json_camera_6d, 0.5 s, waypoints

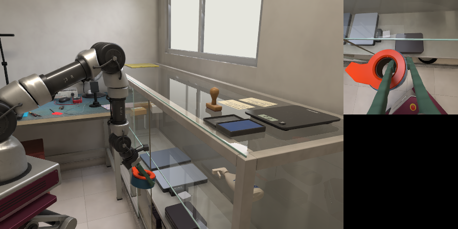R -106 304 1180, 40 75 53, 58 23 -78, 31. Camera 902, 0 -96 -29
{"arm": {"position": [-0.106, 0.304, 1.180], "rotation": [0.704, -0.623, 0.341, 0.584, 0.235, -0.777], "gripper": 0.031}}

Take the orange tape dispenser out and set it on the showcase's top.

{"arm": {"position": [-0.134, 0.120, 1.146], "rotation": [0.646, -0.650, 0.400, 0.664, 0.219, -0.715], "gripper": 0.021}}
